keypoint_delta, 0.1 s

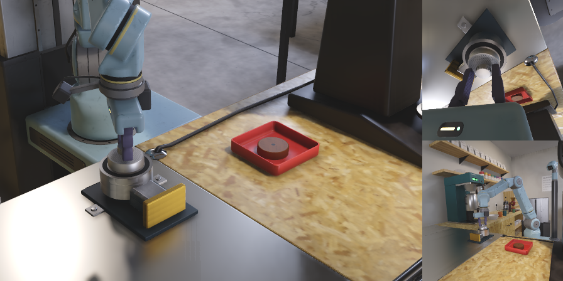R -126 578 976, -1 100 0, -25 0 97, 34. Camera 1597, 1 51 86, 100 -3 0

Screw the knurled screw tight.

R494500497521500511479500489
